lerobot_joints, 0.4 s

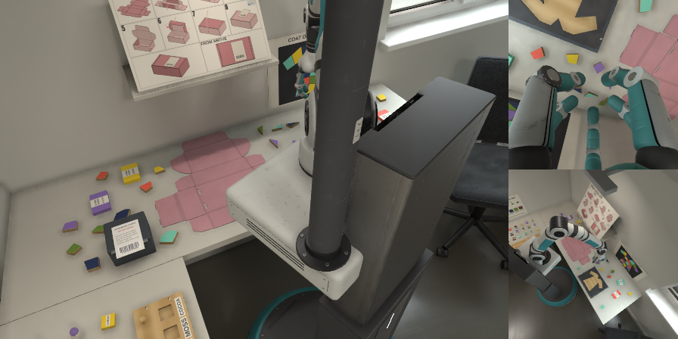R joints 46 28 111 0 41 -82, 402 -356 1047, -1 0 -100, 80 59 0, 45, tips 0 -31 147, 29 -9 146, 18 24 146, -18 24 146, -29 -9 146. Torso joints 822. Base. Camera -251 485 1688, 56 -47 -68, -69 -72 -6
{"j1.pos": 46.1, "j2.pos": 28.3, "j3.pos": 111.3, "j4.pos": -0.3, "j5.pos": 40.6, "j6.pos": -82.4, "grip.pos": 28, "thumb_x.pos": 0.0, "thumb_y.pos": -30.7, "thumb_z.pos": 146.7, "index_x.pos": 29.3, "index_y.pos": -9.4, "index_z.pos": 146.2, "middle_x.pos": 17.8, "middle_y.pos": 24.4, "middle_z.pos": 146.4, "ring_x.pos": -17.8, "ring_y.pos": 24.3, "ring_z.pos": 146.4, "little_x.pos": -29.2, "little_y.pos": -9.4, "little_z.pos": 146.2, "t1.pos": 821.7, "forward.pos": 0.0, "left.pos": 0.0, "turn_left.pos": 0.0}

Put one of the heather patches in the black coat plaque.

{"j1.pos": 46.2, "j2.pos": 27.6, "j3.pos": 111.4, "j4.pos": -0.4, "j5.pos": 41.1, "j6.pos": -82.4, "grip.pos": 29, "thumb_x.pos": 0.0, "thumb_y.pos": -30.2, "thumb_z.pos": 145.9, "index_x.pos": 29.4, "index_y.pos": -9.3, "index_z.pos": 146.2, "middle_x.pos": 17.6, "middle_y.pos": 25.3, "middle_z.pos": 146.5, "ring_x.pos": -17.6, "ring_y.pos": 25.2, "ring_z.pos": 146.5, "little_x.pos": -29.4, "little_y.pos": -9.3, "little_z.pos": 146.2, "t1.pos": 778.2, "forward.pos": 0.0, "left.pos": 0.0, "turn_left.pos": 0.0}
